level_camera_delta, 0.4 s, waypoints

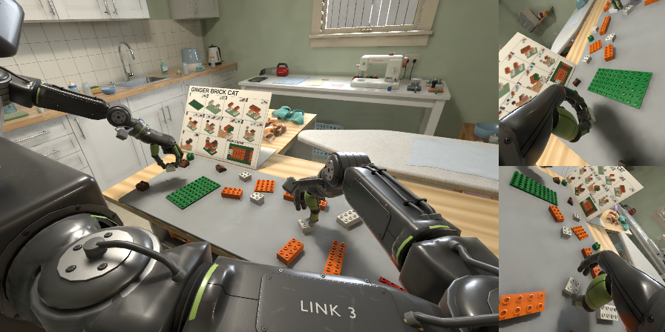R 123 428 472, -1 100 3, -24 -3 97, 45, tips 15 17 124, 24 77 125, 7 77 125, -10 40 66, -21 39 59. L -308 412 738, 3 100 2, -97 3 -24, 25, tips 15 -28 124, 23 -69 125, 6 -69 124, -10 -40 60, -21 -39 55. Base. Camera 490, -3 51 86, 100 6 0

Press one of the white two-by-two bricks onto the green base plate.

R499500500500500500501t500500500i500500500m500500500r500500499l501500500 L500442500500500500485t504466485i498519494m499517494r500499497l500499497 B500501500
